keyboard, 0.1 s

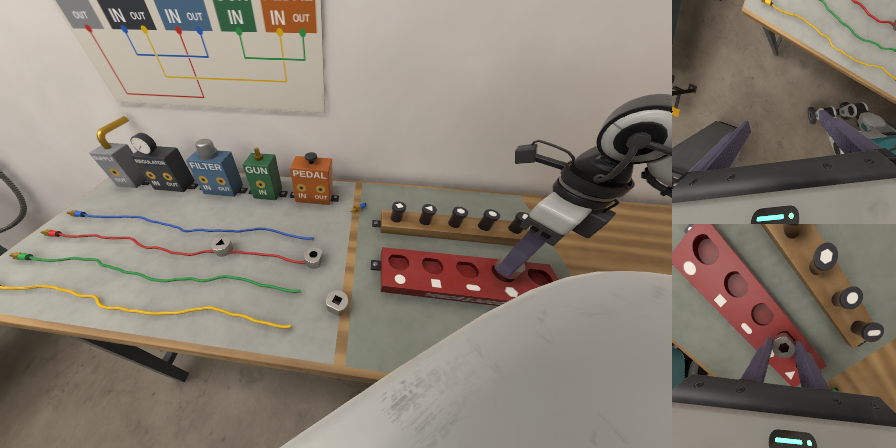R 339 373 255, -1 100 0, 83 1 56, 41. L -557 156 -42, 0 100 0, 88 0 47, 128. Base. Head -28 46. Camera 438, 0 72 69, 100 0 0

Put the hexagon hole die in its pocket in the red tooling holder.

R> f1 x13
